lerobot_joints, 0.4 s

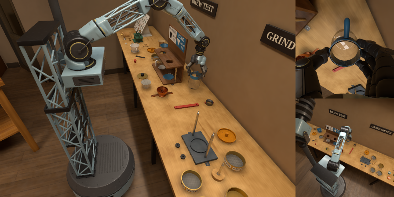R joints -17 62 -4 72 5 46 45, 856 210 976, 0 0 -100, 84 -54 0, 74, tips 0 -49 176, 30 37 177, 0 49 178, -30 37 178. Torso joints 708. Base. Camera 315 -964 1738, 10 77 -63, 99 -13 0
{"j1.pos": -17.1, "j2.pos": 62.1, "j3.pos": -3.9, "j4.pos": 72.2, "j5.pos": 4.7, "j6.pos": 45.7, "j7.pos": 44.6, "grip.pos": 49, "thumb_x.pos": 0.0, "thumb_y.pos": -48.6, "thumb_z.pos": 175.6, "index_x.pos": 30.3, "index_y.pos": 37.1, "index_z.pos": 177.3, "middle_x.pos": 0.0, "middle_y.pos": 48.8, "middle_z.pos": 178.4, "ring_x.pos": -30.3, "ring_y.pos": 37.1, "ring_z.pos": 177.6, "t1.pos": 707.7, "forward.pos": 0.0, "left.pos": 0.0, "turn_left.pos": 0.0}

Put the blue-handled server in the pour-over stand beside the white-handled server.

{"j1.pos": -13.5, "j2.pos": 61.8, "j3.pos": 3.0, "j4.pos": 72.4, "j5.pos": -2.8, "j6.pos": 45.8, "j7.pos": 20.6, "grip.pos": 39, "thumb_x.pos": 0.0, "thumb_y.pos": -28.8, "thumb_z.pos": 171.8, "index_x.pos": 30.3, "index_y.pos": 28.7, "index_z.pos": 175.5, "middle_x.pos": 0.0, "middle_y.pos": 32.2, "middle_z.pos": 176.3, "ring_x.pos": -30.3, "ring_y.pos": 27.6, "ring_z.pos": 175.8, "t1.pos": 707.8, "forward.pos": -0.1, "left.pos": 0.0, "turn_left.pos": 0.0}
